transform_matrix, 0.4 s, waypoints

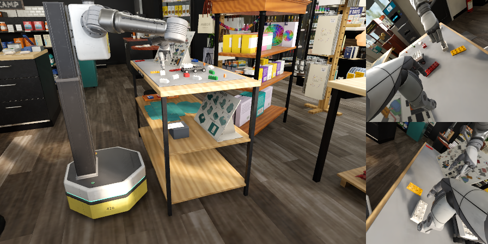R 466 43 910, 0 0 -100, 19 98 0, 51, tips 11 5 134, 16 97 136, 7 47 80, -11 44 71. L 578 268 951, 1 0 -100, -15 99 0, 50, tips 11 -6 134, 16 -96 135, 7 -47 80, -11 -43 71. Base. Camera 85 -1538 1167, 29 88 -38, 95 -32 -2
right matrix: -0.982 0.191 0.000 0.466 0.191 0.982 0.001 0.043 0.000 0.001 -1.000 0.910; gripper: 0.051; thumb: 0.011 0.005 0.134; index: 0.016 0.097 0.136; middle: 0.007 0.047 0.080; ring: -0.011 0.044 0.071
left matrix: -0.988 -0.153 0.009 0.578 -0.153 0.988 -0.003 0.268 -0.009 -0.004 -1.000 0.951; gripper: 0.050; thumb: 0.011 -0.006 0.134; index: 0.016 -0.096 0.135; middle: 0.007 -0.047 0.080; ring: -0.011 -0.043 0.071
base: 0.000 0.000 0.000

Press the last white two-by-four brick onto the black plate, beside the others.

right matrix: -0.982 0.191 -0.001 0.466 0.191 0.982 0.000 0.043 0.001 0.000 -1.000 0.910; thumb: 0.011 0.004 0.134; middle: 0.007 0.047 0.079
left matrix: -0.978 -0.207 0.007 0.532 -0.207 0.978 0.001 0.404 -0.007 -0.001 -1.000 0.951; ring: -0.011 -0.044 0.071
